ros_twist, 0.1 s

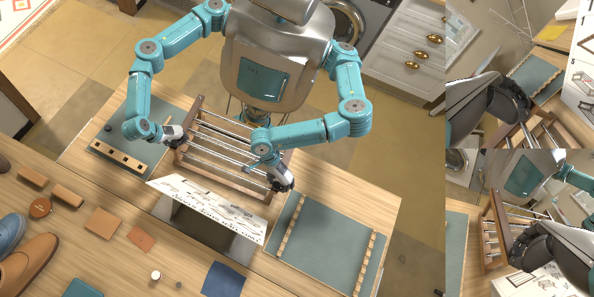R 512 -198 202, -1 0 -100, -68 73 1, 21, tips 15 30 124, 24 65 125, 6 66 125. L 512 200 205, 0 0 -100, -13 -99 0, 23, tips 15 -28 124, 24 -66 125, 6 -66 125. Base. Camera 950 121 1271, -41 -12 -90, -39 92 5

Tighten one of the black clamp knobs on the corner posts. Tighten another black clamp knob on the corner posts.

right_twist: {linear: {x: 0.003, y: -0.003, z: 0.000}, angular: {x: -0.04, y: -0.02, z: -1.72}}
right_gripper: {position: 0.006}
right_thumb: {thumb_x: -0.002, thumb_y: -0.032, thumb_z: 0.015}
right_index: {index_x: 0.003, index_y: 0.017, index_z: 0.010}
right_middle: {middle_x: 0.001, middle_y: 0.019, middle_z: 0.010}
left_twist: {linear: {x: 0.002, y: 0.004, z: 0.003}, angular: {x: 0.00, y: 0.00, z: -1.73}}
left_gripper: {position: 0.008}
left_thumb: {thumb_x: -0.001, thumb_y: 0.012, thumb_z: 0.000}
left_index: {index_x: 0.000, index_y: 0.000, index_z: 0.000}
left_middle: {middle_x: 0.000, middle_y: 0.000, middle_z: 0.000}
cmd_vel: {linear: {x: 0.000, y: 0.000}, angular: {z: 0.00}}
